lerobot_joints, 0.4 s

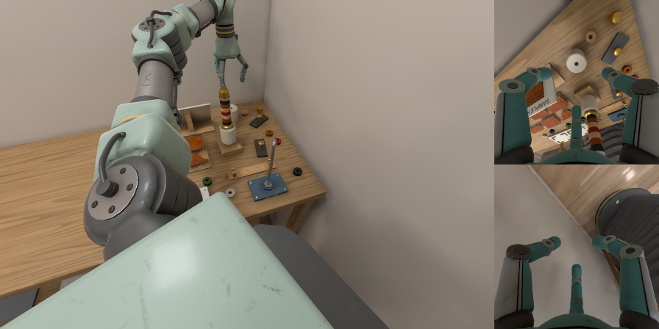R joints 107 127 -93 141 -137 132 56, 124 -489 115, 0 0 -100, 0 100 0, 56, tips 0 -36 147, 31 18 147, -31 18 147. L joints 110 67 -104 48 -129 121 -87, 451 666 193, 0 0 -100, 91 -42 0, 85, tips 0 51 147, 44 -25 147, -44 -26 146. Torso joints 366. Base. Head 52 51. Camera 70 61 545, 39 50 -77, 79 -61 0
{"right_j1.pos": 107.0, "right_j2.pos": 126.8, "right_j3.pos": -93.2, "right_j4.pos": 140.7, "right_j5.pos": -136.6, "right_j6.pos": 131.8, "right_j7.pos": 56.2, "right_grip.pos": 39, "right_thumb_x.pos": 0.0, "right_thumb_y.pos": -36.0, "right_thumb_z.pos": 146.5, "right_index_x.pos": 31.2, "right_index_y.pos": 17.8, "right_index_z.pos": 146.6, "right_middle_x.pos": -31.2, "right_middle_y.pos": 17.9, "right_middle_z.pos": 146.6, "left_j1.pos": 109.9, "left_j2.pos": 67.1, "left_j3.pos": -104.4, "left_j4.pos": 47.6, "left_j5.pos": -128.6, "left_j6.pos": 121.2, "left_j7.pos": -86.8, "left_grip.pos": 60, "left_thumb_x.pos": 0.0, "left_thumb_y.pos": 51.0, "left_thumb_z.pos": 146.5, "left_index_x.pos": 43.6, "left_index_y.pos": -25.3, "left_index_z.pos": 146.6, "left_middle_x.pos": -43.8, "left_middle_y.pos": -25.6, "left_middle_z.pos": 146.3, "t1.pos": 365.9, "forward.pos": 0.0, "left.pos": 0.0, "turn_left.pos": 0.0, "pan.pos": 52.1, "tilt.pos": 50.7}

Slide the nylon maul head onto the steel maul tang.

{"right_j1.pos": 107.0, "right_j2.pos": 126.8, "right_j3.pos": -93.3, "right_j4.pos": 140.7, "right_j5.pos": -136.6, "right_j6.pos": 131.8, "right_j7.pos": 56.2, "right_grip.pos": 39, "right_thumb_x.pos": 0.0, "right_thumb_y.pos": -35.6, "right_thumb_z.pos": 146.7, "right_index_x.pos": 31.6, "right_index_y.pos": 17.6, "right_index_z.pos": 146.8, "right_middle_x.pos": -31.6, "right_middle_y.pos": 17.6, "right_middle_z.pos": 146.7, "left_j1.pos": 96.8, "left_j2.pos": 69.9, "left_j3.pos": -99.3, "left_j4.pos": 51.2, "left_j5.pos": -121.0, "left_j6.pos": 108.3, "left_j7.pos": -78.4, "left_grip.pos": 60, "left_thumb_x.pos": 0.0, "left_thumb_y.pos": 50.9, "left_thumb_z.pos": 146.5, "left_index_x.pos": 44.0, "left_index_y.pos": -26.0, "left_index_z.pos": 146.6, "left_middle_x.pos": -44.0, "left_middle_y.pos": -25.9, "left_middle_z.pos": 146.3, "t1.pos": 365.9, "forward.pos": 0.1, "left.pos": -0.1, "turn_left.pos": 0.0, "pan.pos": 52.0, "tilt.pos": 50.7}
